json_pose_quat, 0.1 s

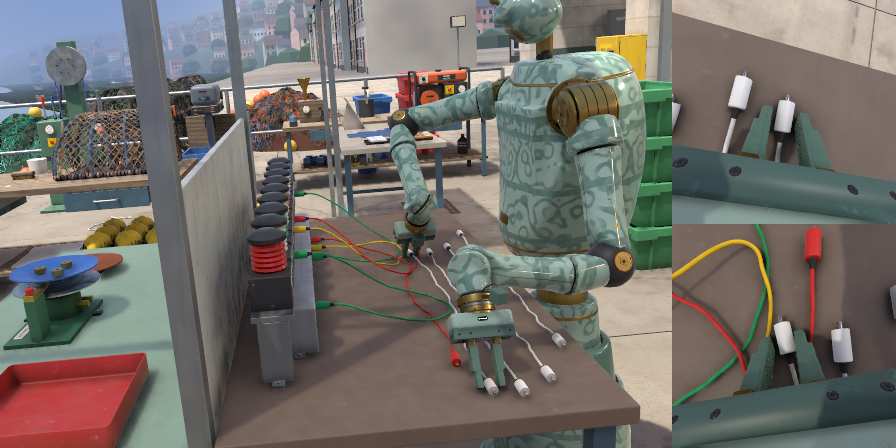R 348 -267 16, 8 -56 -82, -99 -14 0, 24. L 337 521 16, 0 57 -82, 100 2 1, 27. Base. Camera 625 1549 593, -4 -97 -25, -100 6 -7
{"right": {"position": [0.348, -0.267, 0.016], "rotation": [0.195, 0.722, -0.625, 0.225], "gripper": 0.024}, "left": {"position": [0.337, 0.521, 0.016], "rotation": [0.209, -0.668, -0.681, -0.215], "gripper": 0.027}, "base": [0.000, 0.000, 0.000]}

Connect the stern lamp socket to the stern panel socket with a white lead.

{"right": {"position": [0.348, -0.267, 0.015], "rotation": [0.195, 0.722, -0.624, 0.225]}}
